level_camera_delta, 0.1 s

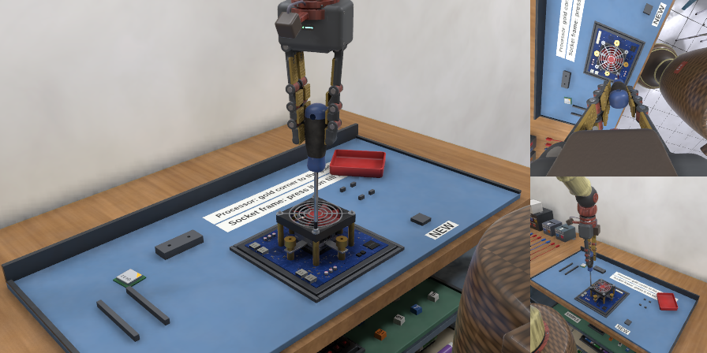R 58 340 857, 0 100 1, 90 1 -44, 31. Camera 596, -2 43 90, 100 4 0

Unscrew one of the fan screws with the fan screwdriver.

R500502501500445500491
